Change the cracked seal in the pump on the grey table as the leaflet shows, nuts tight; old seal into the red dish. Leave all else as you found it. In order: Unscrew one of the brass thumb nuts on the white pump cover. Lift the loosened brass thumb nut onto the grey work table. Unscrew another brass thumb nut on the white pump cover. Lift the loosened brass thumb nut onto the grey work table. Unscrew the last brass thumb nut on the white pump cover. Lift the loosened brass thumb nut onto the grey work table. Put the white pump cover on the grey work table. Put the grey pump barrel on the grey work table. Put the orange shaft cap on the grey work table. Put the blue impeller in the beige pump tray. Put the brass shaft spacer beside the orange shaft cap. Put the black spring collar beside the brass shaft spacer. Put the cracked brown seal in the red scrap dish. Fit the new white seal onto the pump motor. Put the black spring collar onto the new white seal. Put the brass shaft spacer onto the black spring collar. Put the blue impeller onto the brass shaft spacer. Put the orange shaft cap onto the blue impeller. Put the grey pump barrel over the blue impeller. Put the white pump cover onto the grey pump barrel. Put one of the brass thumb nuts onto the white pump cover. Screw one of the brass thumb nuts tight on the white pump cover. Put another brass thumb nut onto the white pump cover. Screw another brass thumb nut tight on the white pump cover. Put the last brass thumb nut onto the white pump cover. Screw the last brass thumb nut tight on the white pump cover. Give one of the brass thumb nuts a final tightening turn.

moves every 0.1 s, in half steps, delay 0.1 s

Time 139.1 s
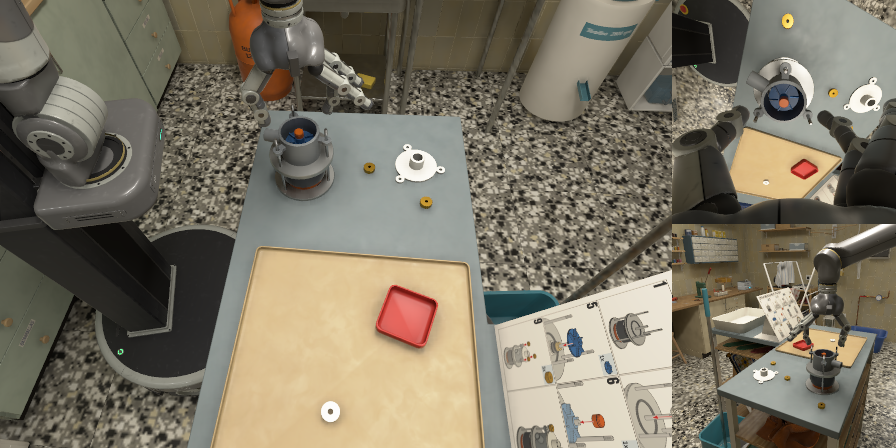C558 R478628391500600500597500525094t500440676i530625657m500558678r470625657e384530385

hold
R500500500
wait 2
R500520500
R500538500
R500548500
R500548500
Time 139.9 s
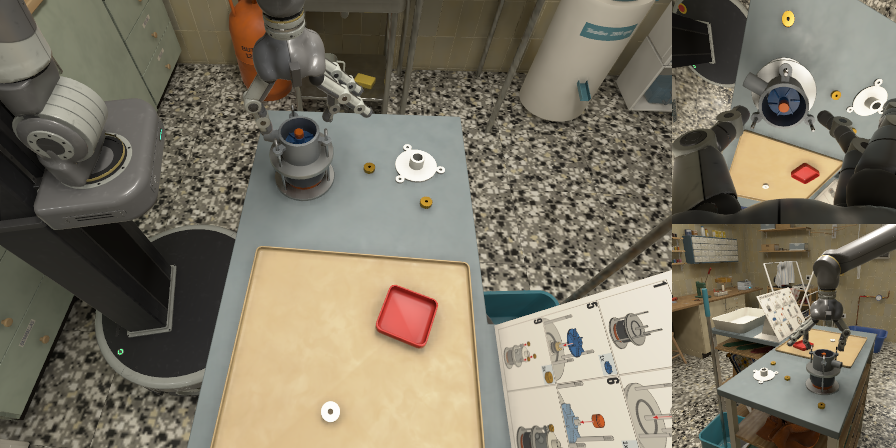C558 R478635391500600500597500525094t500440676i530625657m500558678r470625657e387530385

R498536501
R500520500
R500508500
R500504500
hold
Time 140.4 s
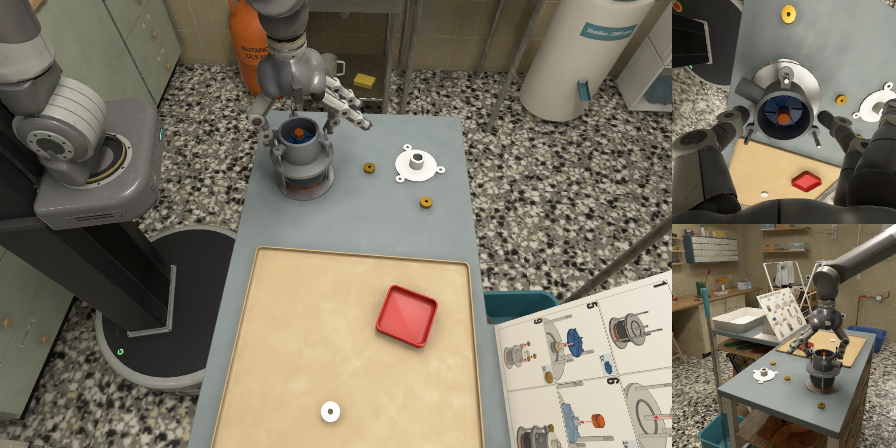C558 R478641391500600500597500525094t500440676i530625657m500558678r470625657e389530385

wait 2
Rt500505500m500496500
hold
Rm500496500
Rm500495500
hold
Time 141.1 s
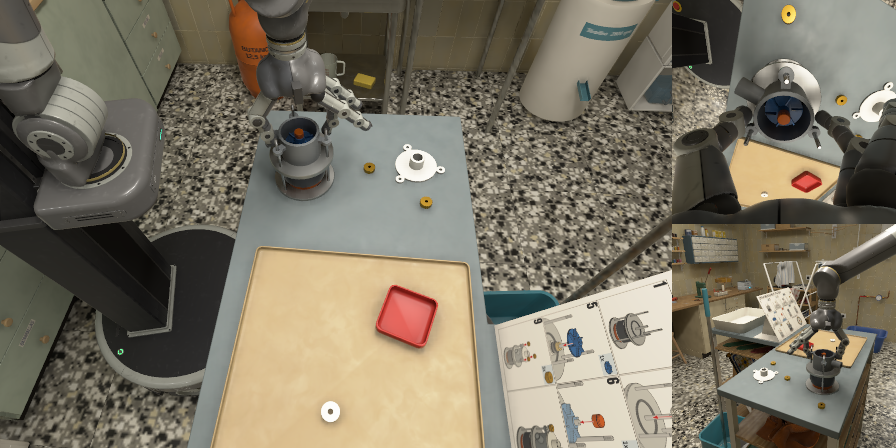C558 R478641391500600500597500525087t500444676i530625657m500554678r470625657e389530385

Rt500504500m500495500
Rm500495500
Rt500504500m500495500
Rt500505500m500495500
Rm500500499
Ri500499501m500493499r500499501
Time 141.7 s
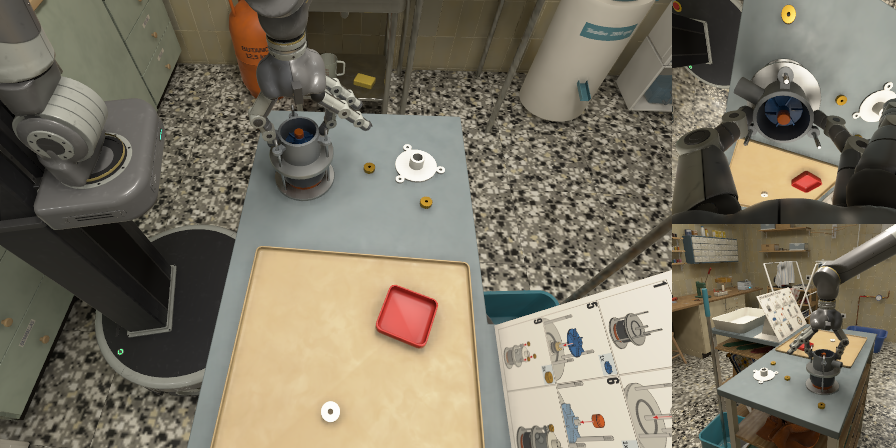C558 R478641391500600500597500525076t500449676i530625657m500548678r470625657e389530385

Rt500513498i500494505m500478496r500495504
Rt500522496i500493506m500464491r500493506
Rt500525495i500492506m500462490r500493506
R500490500t500527495i500492506m500461489r500492506
R500472500i500492506r500492506
R500452500i500492505m500460489r500492506
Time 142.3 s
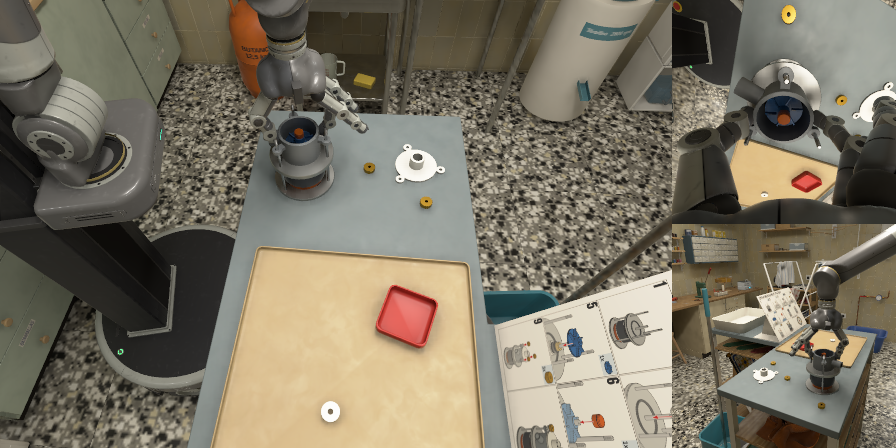C558 R478640391500600500597500525072t500450676i530615665m500546678r470615665e388530385

R500434500i500492505r500492505
R500424500i500492505r500492505
R500422500i500492505
R510426491501502502500i500492505r500494503
R526432480501506502500i500493504r500495503
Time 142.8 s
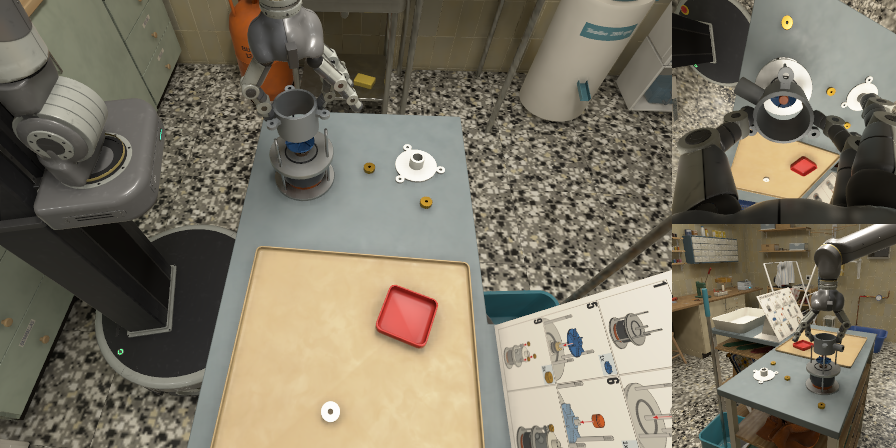C558 R478623391501600500597499525072t500450676i530604672m500546678r470605672e382529385

R548444464500510500500
R570462445498516501500r500496502
R587474432501520502500
R598482425500522500500
R589512430500526500500
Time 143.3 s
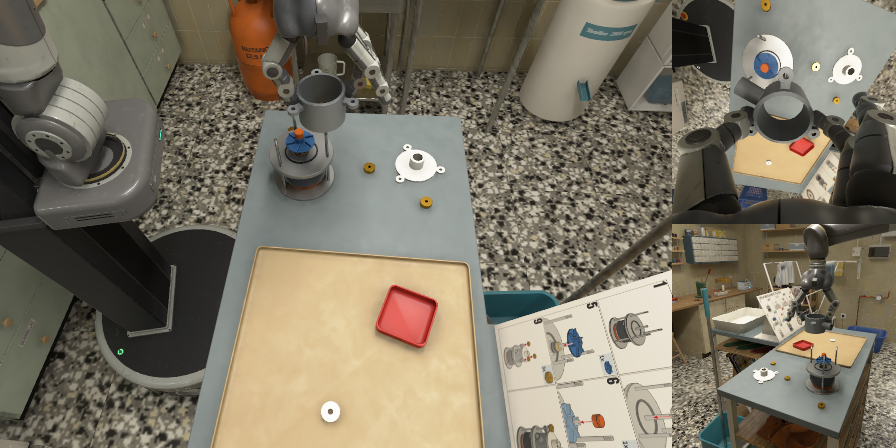C558 R496608377499600500599500511072t500450676i530597676m500546678r470598675e401533383

R568562446499528498500i500499500r500498500
R546602464499526498500
R526620480499526498500i500499500r500497501
R515622488499524498500i500498500e532516489
R509620493499520498500
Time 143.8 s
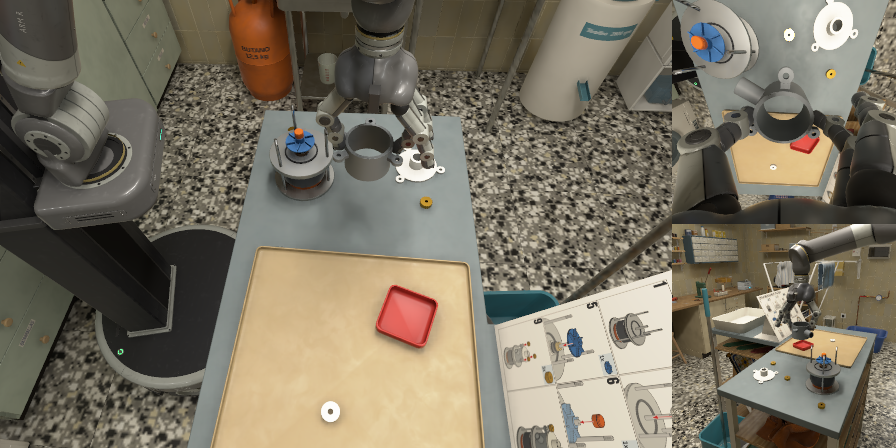C558 R511627366499600501599501487072t500451676i530596676m500546678r470595676e416538381

R503610497499518496500
R501596502499514496500
R499578502499508498500
R498560501
R498542501
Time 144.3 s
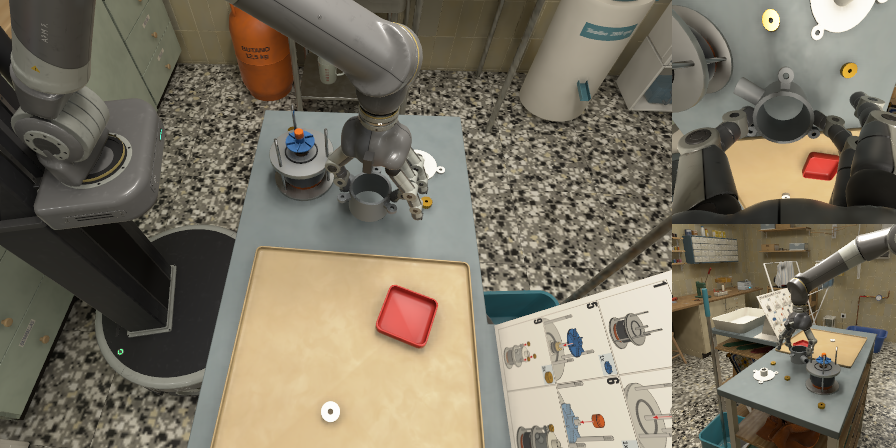C558 R512657365499600500596501472072t500451676i530594676m500546678r470594676e426544379

R498524501
R498512501
R498506501
hold
hold
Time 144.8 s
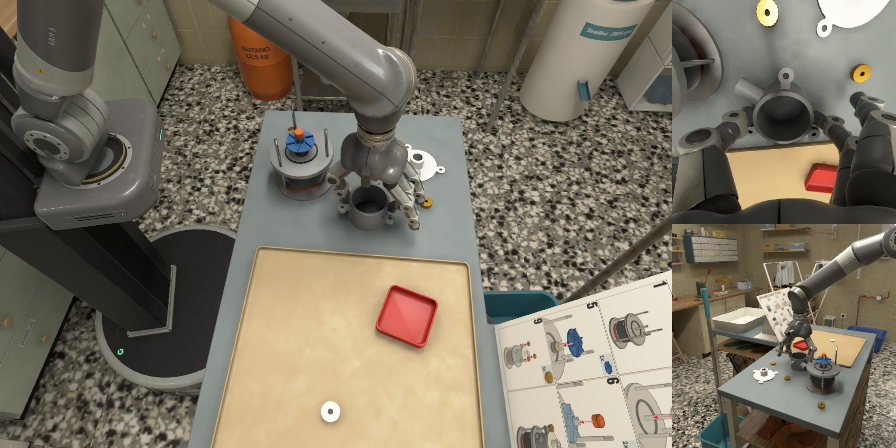C558 R512662365500600500596500473072t500451676i530594676m500546678r470594676e427545379

hold
R500500500
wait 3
Rt500513498m500479497
Rt500501500m500499500
Rt500499500m500501500
Rt500497501m500502500
Rt500496501m500503500
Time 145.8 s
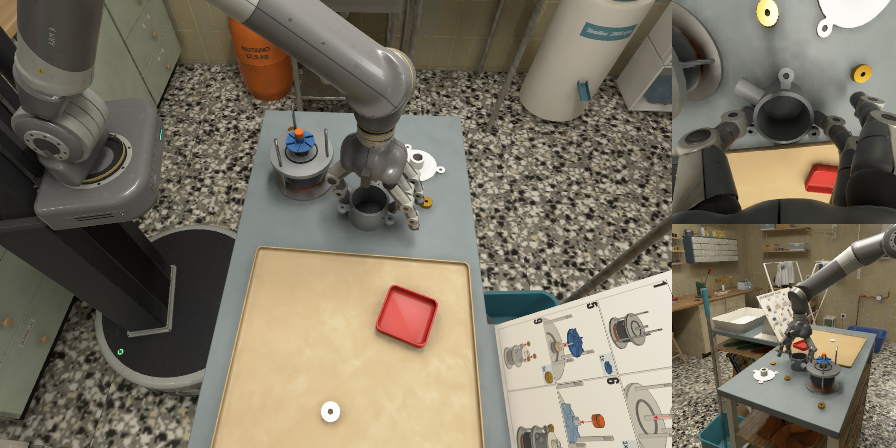C558 R512663365500600500596500473075t500449676i530594676m500548678r470594676e427545379

Rt500491501i500509496m500509500r500509496
Rt500488500i500519490m500513500r500517491
Rt500489499i500518490m500510500r500517491
Rt500494499i500516490m500505500r500516489
Rt500499499i500513491r500514489
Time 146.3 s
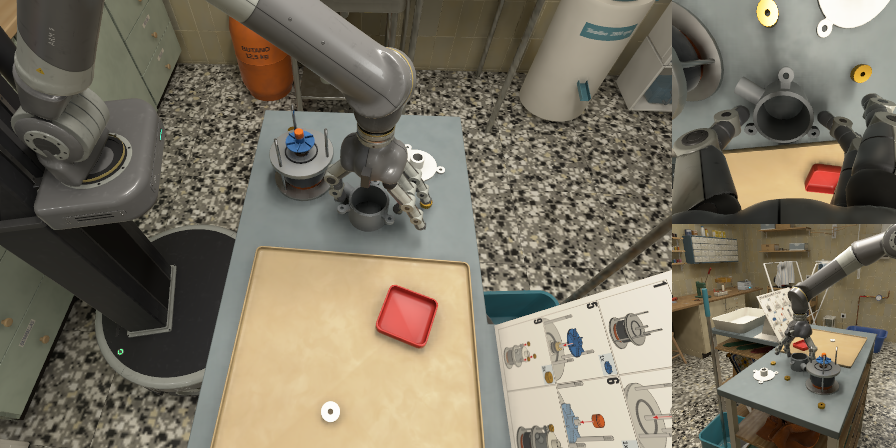C558 R512663365500600500596500473098t500438677i530609668m500559678r470608669e427545379

Ri500511492r500512491
hold
Ri500503497r500504497
R500494500t500507500m500492500
R500482500t500512500m500488500
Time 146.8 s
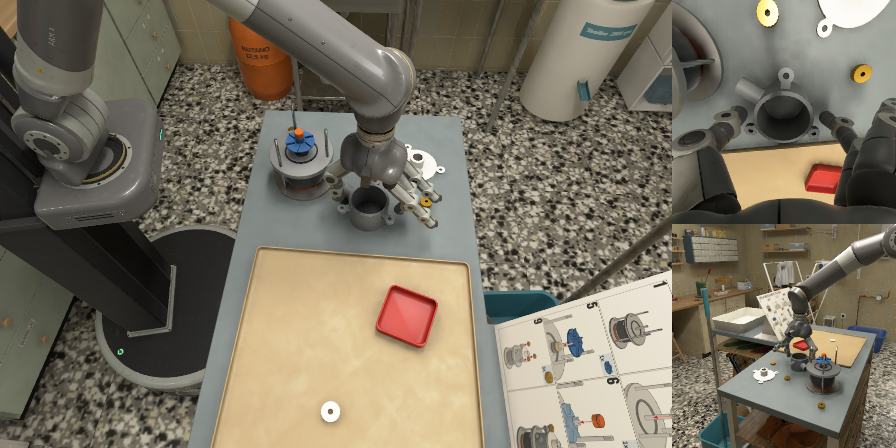C558 R512662365500600500596500473100t500437676i530622659m500560678r470624657e427545379

R500472500m500488500
R500464500t500508500m500488500
R500462500t500505500m500488500
R500462500t500508500m500488500
R499454502500496500500t500511500m500488500
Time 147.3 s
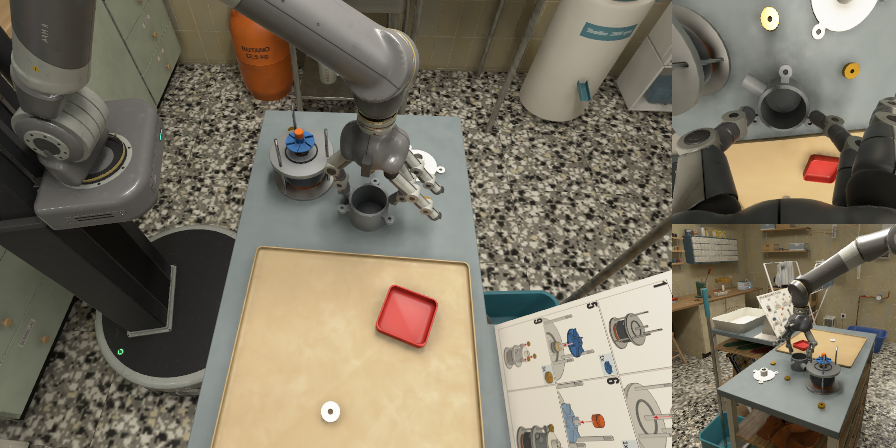C558 R512655365500600500596500473072t500449676i530621660m500544678r470624657e424543379

R493438506500492500500t500512500m500488500
R481422514500482500500t500512500m500488500
R464412527500472500500t500512500m500495500
R445418542501466502500t500512500m500495500
R427436558499462502500t500503499i500503497m500494498
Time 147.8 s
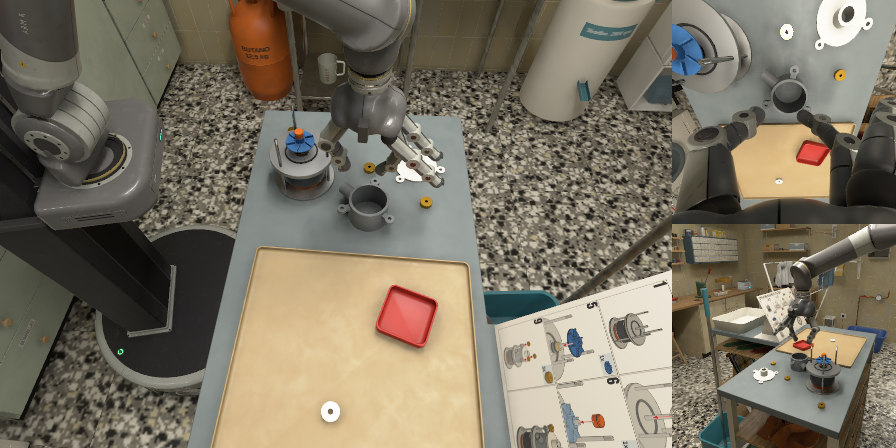C558 R506634369501600500599499489039t500465676i530621660m500527678r470624657e409536381

R418458564499462502500t500509497i500500499m500482494r500497502
R418474564501466502500t500502500i500504497m500498500r500500499
R425486558501472502500t500510498i500502498m500489497r500498502
R435496551501480502500t500500501i500506495m500508503r500503498
R449508541501488504500t500500501m500507502
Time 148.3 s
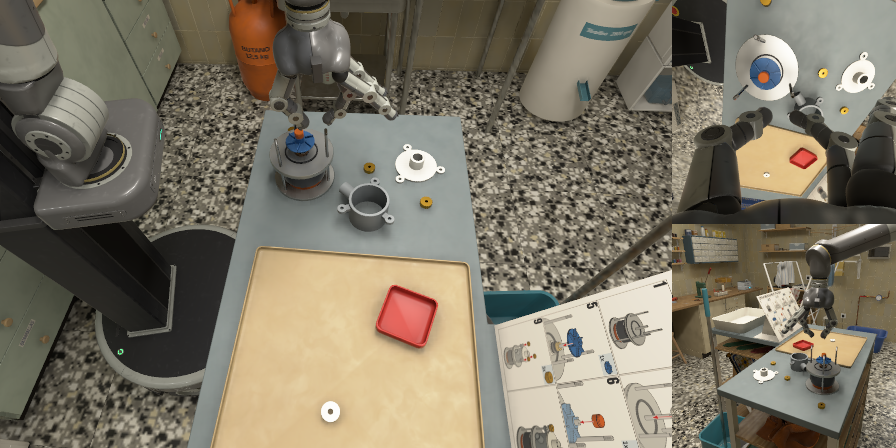C558 R486625384501600500598499519022t500473675i530620661m500518676r470623658e390530384

R466520526501494504500
R483524513t500499501
R493518506
R499512502
hold
